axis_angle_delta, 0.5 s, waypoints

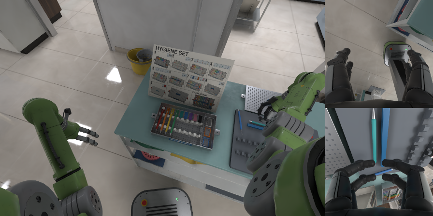R 436 -555 935, -10 31 -94, -90 38 22, 13, tips 18 -15 130, 18 14 131, -18 14 130, -18 -14 130. L 381 333 988, 0 0 -100, 0 -100 0, 126, tips 18 74 147, 18 -74 147, -18 -74 147, -18 74 147. Base. Head -6 57. Camera 102 -9 1639, 54 -5 -84, -10 -100 0

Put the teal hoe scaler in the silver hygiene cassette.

right position: -0.3 -1.4 -1.8; rotation: -0.19 0.07 -0.98 2.6; gripper: 1.3; thumb: 0.0 0.0 0.0; index: 0.0 0.1 0.0; middle: 0.0 0.0 0.0; ring: 0.0 0.0 0.0
left position: 0.0 0.1 0.0; rotation: -0.73 0.68 0.03 0.1
base: 0.0 0.0 0.0
